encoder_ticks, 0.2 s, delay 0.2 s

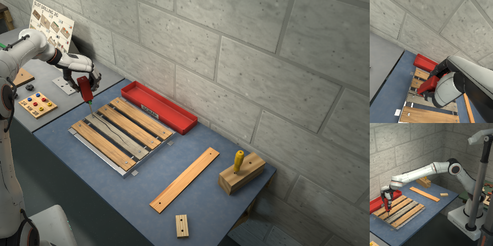R joints -67 34 74 -59 71 60, 443 611 1081, 1 -1 -100, 100 6 1, 36, tips 22 39 176, 30 95 178, 6 96 178, -18 89 173, -39 91 155. Torso joints 568. Base. Camera 251 -463 1875, 39 59 -71, 84 -54 2
1286,2436,2886,1377,2857,2731,36,22,39,176,30,95,178,6,96,178,-18,89,173,-39,91,155,568,0,0,2048

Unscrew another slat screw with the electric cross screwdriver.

1286,2441,2892,1378,2853,2736,21,27,73,165,29,74,172,6,85,175,-18,90,173,-39,91,155,568,0,0,2048
